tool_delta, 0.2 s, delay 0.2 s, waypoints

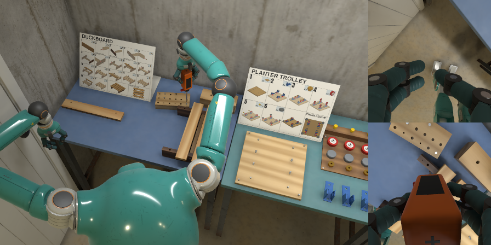R 0 1203 1119, 0 100 1, 88 0 48, 35, tips 0 -25 144, 12 27 146, -12 28 146. L -556 1280 818, 0 100 1, 90 -1 44, 12, tips 0 15 146, 12 -14 147, -12 -14 147. Base. Camera 1483, -1 81 59, 100 1 0

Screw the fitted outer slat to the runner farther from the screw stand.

R542512527500501513485t500534484i500470489m500468487 L500499500500500500501t500501500i500500500m500500500 B500500500
